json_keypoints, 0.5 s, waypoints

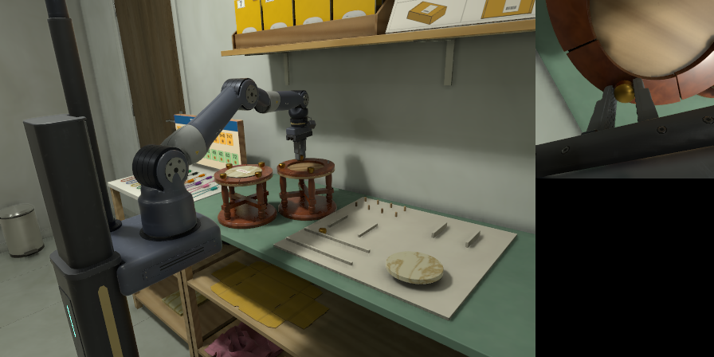R 719 106 195, 0 0 -100, -100 -7 0, 24. Base. Camera -380 -884 583, 64 70 -31, 72 -69 -7
{"arm": {"points": [719.3, 106.7, 315.1, 741.2, 107.8, 195.0, 697.1, 104.9, 195.1]}, "base": [0.0, 0.0, 0.000]}

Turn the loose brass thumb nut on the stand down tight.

{"arm": {"points": [718.6, 107.2, 315.3, 723.6, 97.4, 195.3, 714.5, 115.5, 195.2]}, "base": [0.0, -0.1, 0.000]}
